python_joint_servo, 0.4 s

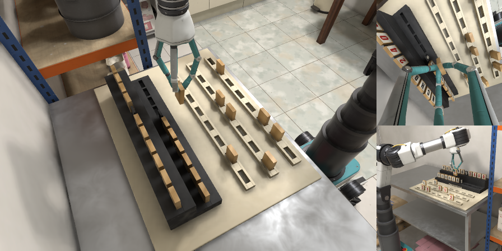R joints 114 47 -113 88 -76 80 97, 585 -215 996, 6 3 -100, -51 86 0, 6, tips 0 -7 197, 13 9 200, -5 0 196. Torso joints 336. Base. Camera 749 209 1457, -23 -53 -81, -89 46 -5
arm.servo_j([1.997, 0.818, -1.968, 1.537, -1.329, 1.400, 1.696])
arm.gripper.move(0.006)
arm.move_thumb(0.000, -0.007, 0.197)
arm.move_index(0.013, 0.009, 0.200)
arm.move_middle(-0.005, 0.000, 0.196)
torso.move(0.336)
base.move(0.000, 0.000, 0.000)

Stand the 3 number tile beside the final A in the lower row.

arm.servo_j([1.906, 0.821, -1.969, 1.309, -1.341, 1.369, 1.474])
arm.gripper.move(0.000)
arm.move_thumb(0.000, 0.001, 0.194)
arm.move_index(-0.004, -0.004, 0.193)
arm.move_middle(0.006, -0.003, 0.192)
